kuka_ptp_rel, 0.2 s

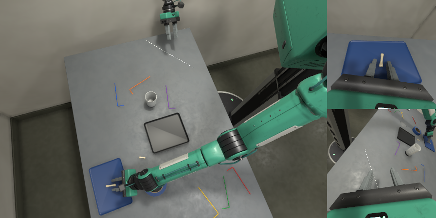R joints 14 34 -21 84 83 -90 46, 490 -240 139, -21 70 -68, 61 64 47, 50. L joints 24 16 16 41 38 -21 143, 720 533 20, 77 15 -62, 19 -98 0, 30. Torso joints 930. Base. Camera 520 510 1029, -1 -34 -94, -100 -6 3

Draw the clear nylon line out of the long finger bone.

L: PTP_REL {A1 -0.20, A2 -0.15, A3 0.32, A4 0.74, A5 -0.81, A6 -0.47, A7 0.60}
L: GRIP(35.8)
